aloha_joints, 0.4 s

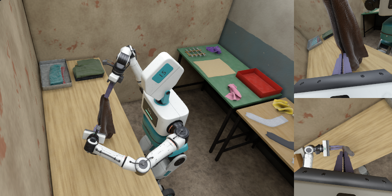R joints 155 21 -104 81 -51 101 98, 405 -98 1247, 36 -2 -93, -60 -77 -22, 5. L joints 81 18 -71 66 135 -77 -84, 475 -84 1000, -37 -82 -44, -85 49 -19, 4. Torso joints 280. Base. Camera 717 876 2134, -39 -64 -66, -89 43 11
[1.415, 0.321, -1.247, 1.148, 2.364, -1.348, -1.461, 0.03, 2.702, 0.373, -1.810, 1.420, -0.888, 1.757, 1.716, 0.04, 0.280, 0.000, 0.000, 0.000]

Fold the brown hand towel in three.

[1.538, 0.426, -1.295, 1.269, 2.323, -1.360, -1.308, 0.05, 2.668, 0.365, -1.761, 1.367, -0.935, 1.806, 1.419, 0.05, 0.278, 0.000, 0.000, 0.000]
